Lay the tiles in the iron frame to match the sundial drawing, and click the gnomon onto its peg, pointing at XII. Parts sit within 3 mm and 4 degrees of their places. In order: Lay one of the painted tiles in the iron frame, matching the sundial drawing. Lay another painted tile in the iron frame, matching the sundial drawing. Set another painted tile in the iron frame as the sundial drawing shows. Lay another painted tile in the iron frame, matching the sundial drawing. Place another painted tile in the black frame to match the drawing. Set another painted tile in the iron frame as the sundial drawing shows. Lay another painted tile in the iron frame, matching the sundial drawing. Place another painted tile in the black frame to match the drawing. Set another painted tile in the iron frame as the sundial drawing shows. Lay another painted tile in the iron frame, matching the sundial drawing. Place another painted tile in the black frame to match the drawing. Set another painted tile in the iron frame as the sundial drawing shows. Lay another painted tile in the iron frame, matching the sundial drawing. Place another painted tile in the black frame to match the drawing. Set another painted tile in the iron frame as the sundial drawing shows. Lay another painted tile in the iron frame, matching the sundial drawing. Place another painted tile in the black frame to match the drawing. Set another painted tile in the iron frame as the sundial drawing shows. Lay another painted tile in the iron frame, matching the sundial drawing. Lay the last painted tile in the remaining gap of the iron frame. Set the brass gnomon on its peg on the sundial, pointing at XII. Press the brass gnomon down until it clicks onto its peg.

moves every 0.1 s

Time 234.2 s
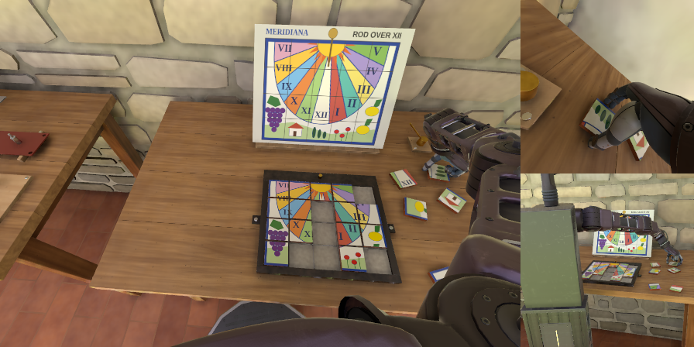C556 R639647351501600499597499476061t513501605i520577606m506574605r492534556l482533550e594574297

Rt500503500i500497500m500495500
Rt500503500i500497500m500495500
Rt500503500i500497500m500495500
Rt500498500i500497500m499500500
Ri500497500
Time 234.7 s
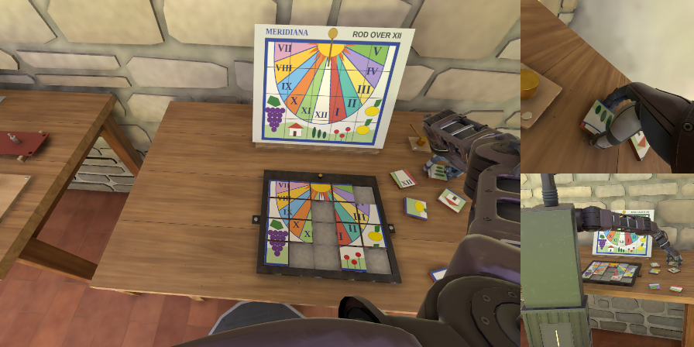C556 R639648351501600499597499476056t513503605i520572606m505570606r492534556l482533550e594574298

Ri500497500m500501500
R499499499t500498500i500496500
hold
Ri500496500
Rt500498500i500495500
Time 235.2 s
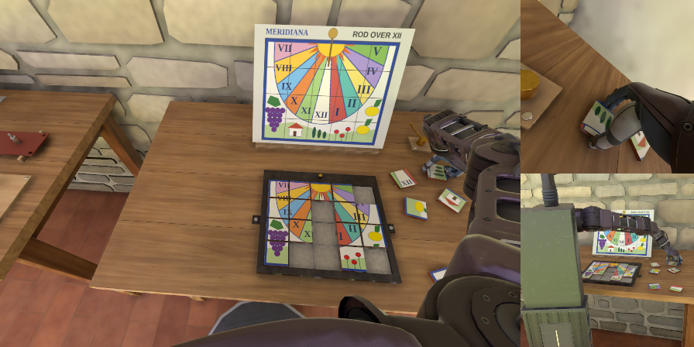C556 R639648351501600499597499476056t513500605i520568606m506571606r492534556l482533550e594574298

Ri500500499m500499500
Rt500504500i500499499m500497499r500500499l500500499
Rt500510500i500497499m500495499r500500497l500500498
Rt500513501i499495500m500494499l501500498
